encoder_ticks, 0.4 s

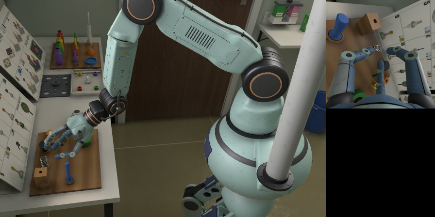R joints -3 53 112 140 47 -115, 562 153 85, 62 51 -59, 78 -48 41, 35, tips 0 -26 147, 21 12 146, -22 13 147. Torso joints 292. Base. Camera 142 754 835, 10 -77 -63, -97 -21 10
2011,2656,3326,3646,2588,739,35,0,-26,147,21,12,146,-22,13,147,292,0,0,2048

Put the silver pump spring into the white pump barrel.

1986,2695,3255,3655,2558,761,35,0,-26,147,21,12,146,-22,13,147,292,0,0,2048
